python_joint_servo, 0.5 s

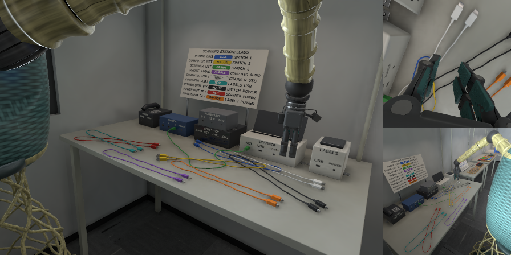R joints 124 46 18 85 -55 -50 85, 783 -536 889, 1 1 -100, -96 -28 -1, 36. Torso joints 682. Base. Camera -68 -806 1188, 73 62 -27, 66 -75 4
arm.servo_j([2.161, 0.801, 0.319, 1.489, -0.958, -0.881, 1.482])
arm.gripper.move(0.036)
torso.move(0.682)
base.move(0.000, 0.000, 0.000)

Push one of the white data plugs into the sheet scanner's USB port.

arm.servo_j([2.129, 0.865, 0.285, 1.343, -0.903, -0.913, 1.501])
